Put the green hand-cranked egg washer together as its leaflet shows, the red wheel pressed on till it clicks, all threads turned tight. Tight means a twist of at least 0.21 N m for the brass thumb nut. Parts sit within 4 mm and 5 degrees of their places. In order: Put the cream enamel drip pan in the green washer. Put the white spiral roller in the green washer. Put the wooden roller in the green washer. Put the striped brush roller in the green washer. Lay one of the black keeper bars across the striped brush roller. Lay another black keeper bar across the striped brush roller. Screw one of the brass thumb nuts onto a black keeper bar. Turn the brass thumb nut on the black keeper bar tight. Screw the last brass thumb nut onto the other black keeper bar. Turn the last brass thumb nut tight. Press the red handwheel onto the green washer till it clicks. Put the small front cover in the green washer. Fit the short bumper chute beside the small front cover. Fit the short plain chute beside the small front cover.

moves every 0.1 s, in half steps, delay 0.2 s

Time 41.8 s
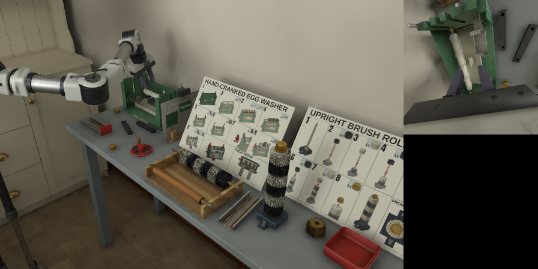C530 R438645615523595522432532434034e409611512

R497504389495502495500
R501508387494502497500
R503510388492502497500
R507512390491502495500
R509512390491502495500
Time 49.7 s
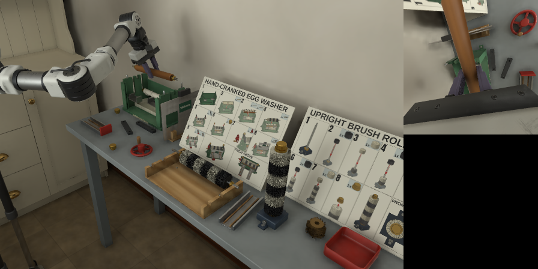C530 R449622595528594520433535434027e407595500

R472514599506498503500
R473526597504500504500
R474544588
R477562576
R486572553502498500500
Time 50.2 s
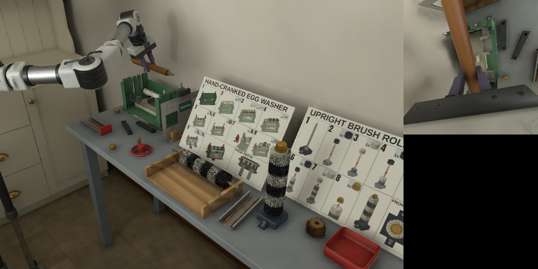C530 R442628622525594523432534435027e410596521

R490574533e499546524
R496560516
R497540506
R498518500
R498504498
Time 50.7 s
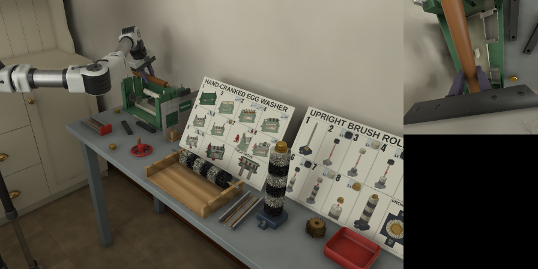C530 R439645630524594524433534434027e410605528

hold
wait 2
R500500500
R498504498
R498508498
R498508498498502500500
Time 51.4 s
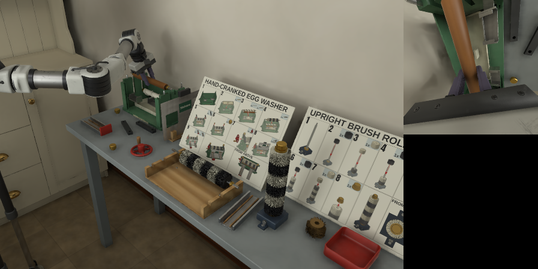C530 R439647630524594524433534434027e410606527

R498510500
R498510500500500500500
R500510500
R500508498
R500508500
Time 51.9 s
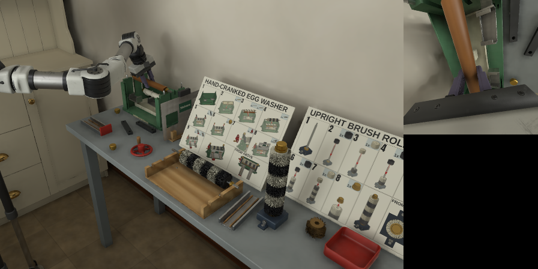C530 R439650630524594523432534435027e410607527

R500508500
R500506500
hold
hold
hold
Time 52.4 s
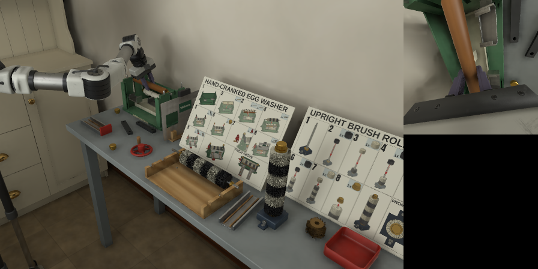C530 R439652630524594523432534435027e410608527

R498510500
R498524500
R500542500
R500552498
R500554500
R500548500
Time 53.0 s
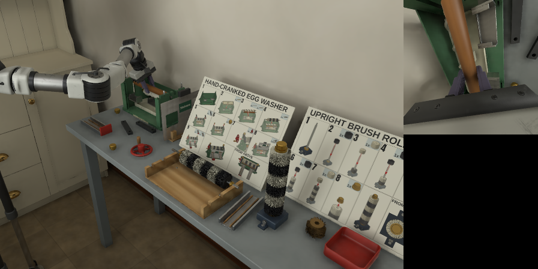C530 R439659630524594523432534435027e410612527

R498538500
R498528498
R500518498
R500508500
R500502500
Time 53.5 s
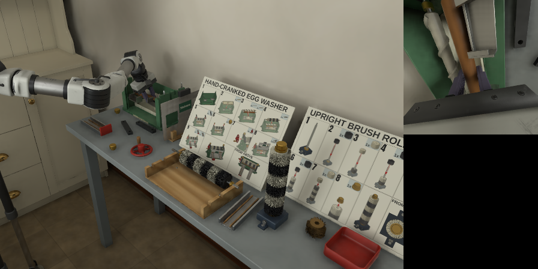C530 R439670630525594524433534434027e409617526

hold
hold
hold
R500500500500500500510
hold
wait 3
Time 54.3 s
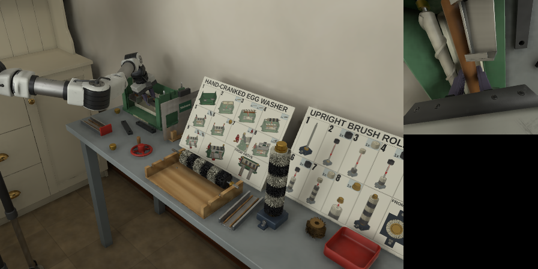C530 R439671630524594524432534435030e409618527

hold
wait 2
R496488496
R493472493
R487452488
R484438486
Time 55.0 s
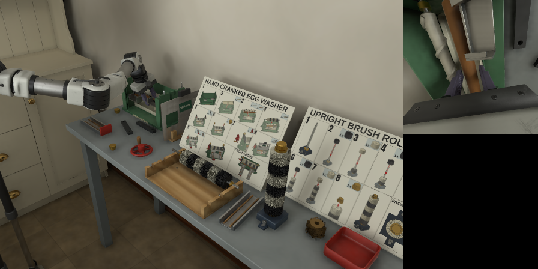C530 R438668629524594524432534435037e409617526

R482432484
R484434484
R487450486
R491466493
R496484498
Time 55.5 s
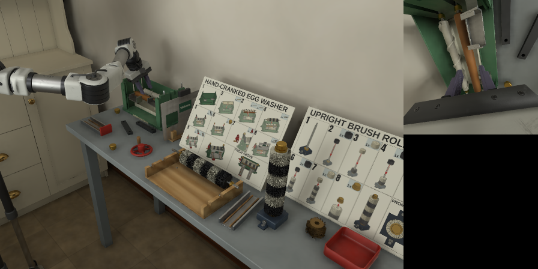C530 R434651625525594524432534435037e410609521

hold
R500500500
hold
R498500498500500500531
R490500485
R484500466
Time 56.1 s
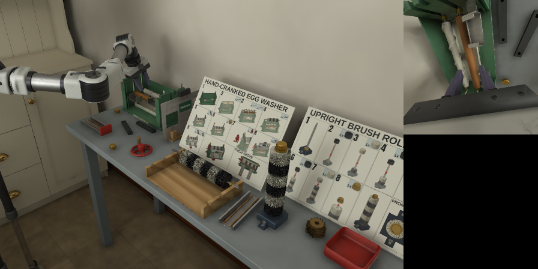C530 R433650625524594524432534435037e410608521

R485500438
R488500412498500498500
R498500397
R508500392496502498500
R518502393494502497500
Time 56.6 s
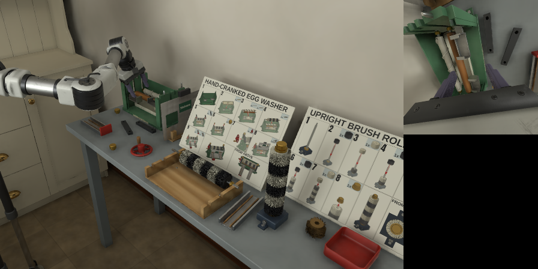C530 R430650606526594523433535435068e407609503

R524502394492502497500
R528502395490502497500
R530502395491502495500
R534504395491502495500
R538504396490502497500
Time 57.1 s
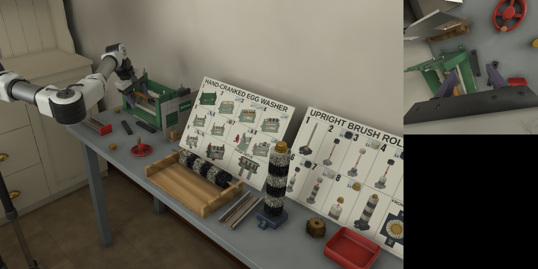C530 R437650577530594517433533434068e399609480

R540504398490502497500
R542504398490502497500
R544504400492500497500
R546506401494500499500
R548508403
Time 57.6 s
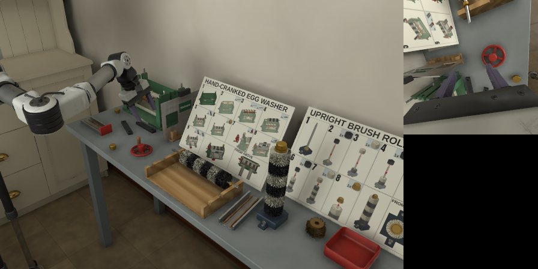C530 R448651550533594509433530432068e387607464

R551508405
R553510409504500502500
R555510412507500505500
R560512416509498505500
R564516421511498505500
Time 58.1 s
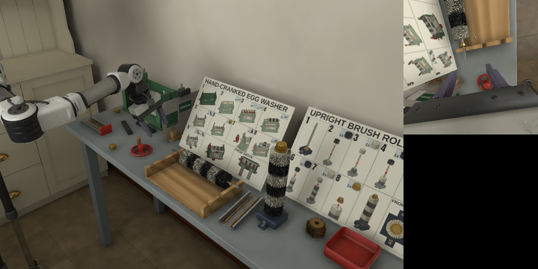C530 R462654524531595510433529432068e379609456

R571520430513498506500
R575524440513498508500
R575530464511498505500
R570532488508500503500
R552524506502500500500
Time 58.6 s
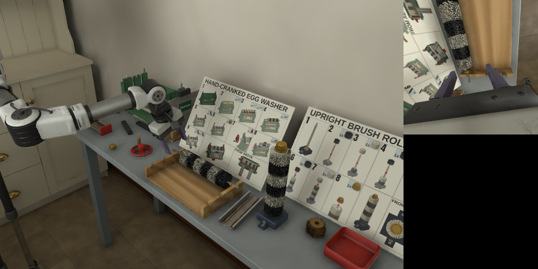C530 R481659507524594523432533434068e383613461

R531514514
R513506510
R504502504
hold
hold
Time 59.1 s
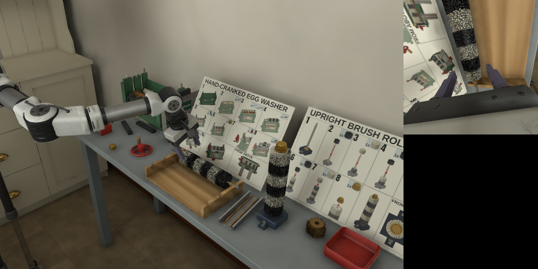C530 R489663509524594524432534435068e389613467

hold
R508506497
R517512490
R526520485
R533526480
R537532478
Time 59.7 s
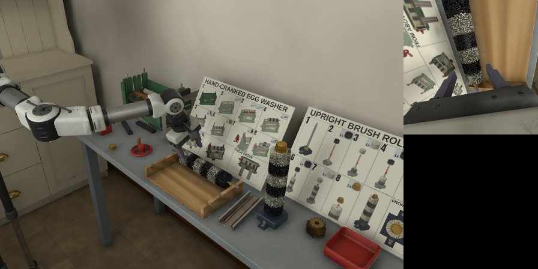C530 R493666507524594524432534435068e391614469

R536534482
R531540492
R522544501
R515540506
R511530507
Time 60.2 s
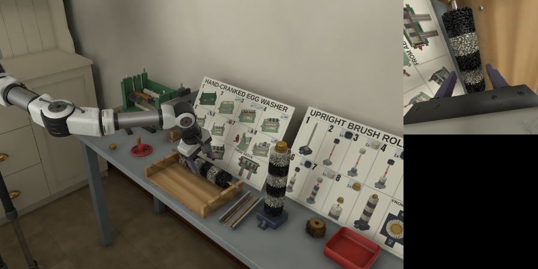C530 R501676504524594524432534435068e397616480

R505520505
R502512502
hold
hold
R500500500
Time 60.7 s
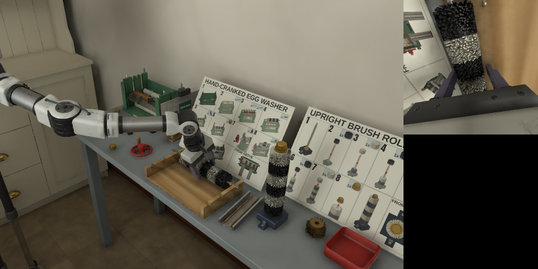C530 R502681505524594524432534435068e398618483

hold
R500500500500500500469
hold
hold
hold
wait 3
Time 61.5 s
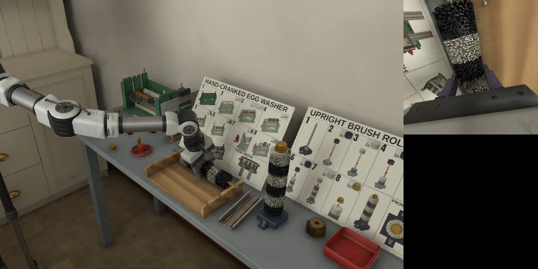C530 R502681505524594524432534435054e398618483

hold
R500482500
R500462500
R493430495
R479408492500500498500
R462400496496500496500
R449406508493502495500
R445414526489502495500e464470447
